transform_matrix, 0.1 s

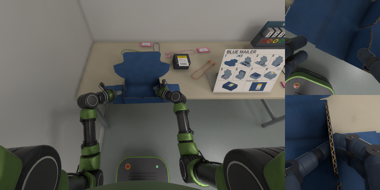R 640 -122 835, 82 5 -56, 5 -100 -2, 0, tips 0 -6 143, 12 7 146, -12 8 145. L 512 184 890, 46 -1 -89, 39 -89 22, 69, tips 0 44 146, 12 -42 147, -12 -42 147. Base. Head 0 58. Camera 99 0 1577, 53 0 -85, 0 -100 0
right matrix: 0.565 0.048 0.824 0.640 0.013 -0.999 0.050 -0.122 0.825 -0.017 -0.565 0.835; gripper: 0.000; thumb: 0.000 -0.006 0.143; index: 0.012 0.007 0.146; middle: -0.012 0.008 0.145
left matrix: 0.794 0.394 0.463 0.512 0.450 -0.893 -0.011 0.184 0.409 0.218 -0.886 0.890; gripper: 0.069; thumb: 0.000 0.044 0.146; index: 0.012 -0.042 0.147; middle: -0.012 -0.042 0.147
base: 0.000 0.000 0.000
head: 0.000 1.013

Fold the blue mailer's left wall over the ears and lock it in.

right matrix: 0.543 0.052 0.838 0.640 0.012 -0.998 0.053 -0.121 0.839 -0.019 -0.543 0.828; thumb: 0.000 0.017 0.129; index: 0.012 -0.016 0.134; middle: -0.012 -0.015 0.132
left matrix: 0.759 0.486 0.433 0.495 0.548 -0.836 -0.023 0.201 0.351 0.255 -0.901 0.882; gripper: 0.081; thumb: 0.000 0.049 0.146; index: 0.012 -0.048 0.147; middle: -0.012 -0.048 0.147
